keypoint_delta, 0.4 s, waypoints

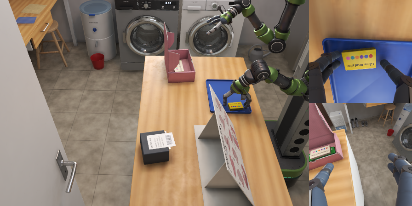R 334 851 1556, -75 65 16, 21 0 98, 120, tips 0 -69 145, 12 67 147, -12 68 146. L 415 1001 1034, 1 100 0, -100 1 9, 88, tips 0 53 145, 12 -52 147, -12 -52 147. Base. Camera 1025, 0 69 72, 100 0 0

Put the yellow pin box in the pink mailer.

R500500500t500500500m500500500 L500503500517500499483500502t500489500i500510500m500510500
